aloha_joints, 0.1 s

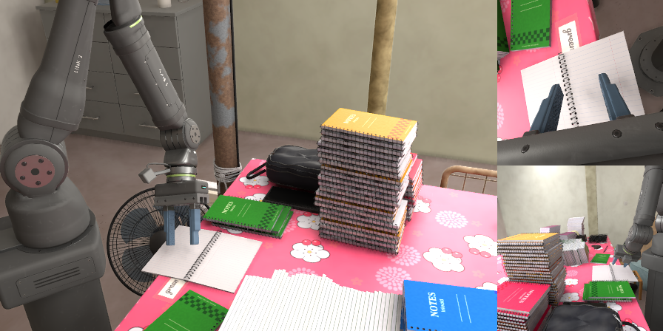R joints 6 32 129 -51 47 2, 254 -150 47, -27 -54 -79, -64 72 -27, 50. Camera 14 -957 679, 39 78 -48, 89 -46 -4
[0.096, 0.557, 2.260, -0.889, 0.820, 0.043, 0.46]

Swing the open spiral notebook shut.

[-0.165, 0.591, 2.386, -1.075, 0.840, 0.623, 0.46]
